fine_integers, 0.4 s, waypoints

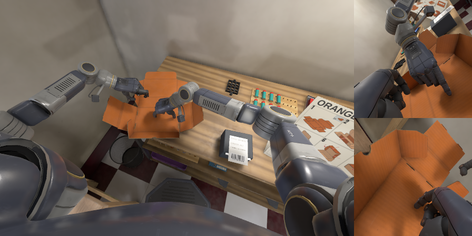R 466 112 16, 11 1 -99, -6 100 1, 60, tips 14 -5 124, 14 95 125, 6 44 73, -10 41 64, -21 40 58. L 505 228 101, 12 -29 -95, -9 95 -30, 30, tips 16 -16 107, 16 -78 107, 6 -43 74, -10 -40 66, -21 -39 60. Base. Head 6 59. Camera 96 7 633, 51 5 -86, 10 -99 0
46600,11196,1554,-975,30308,167,5957,1443,-534,12374,1423,9471,12475,639,4376,7258,-959,4085,6430,-2093,3969,5841,50475,22792,10107,-1698,29952,-4594,2994,1589,-1577,10704,1608,-7794,10747,597,-4348,7430,-995,-4004,6610,-2122,-3900,5974,0,0,0,1003,10321

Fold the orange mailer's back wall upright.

46635,10806,-189,-1061,30371,95,5561,1466,-153,12454,1537,9440,12513,641,4377,7269,-965,4089,6362,-2065,3972,5857,59650,24149,9042,-1469,29027,-4065,2953,1600,-1589,10702,1603,-7805,10751,598,-4335,7494,-1007,-4008,6662,-2131,-3915,5921,-2,7,1,1007,10320
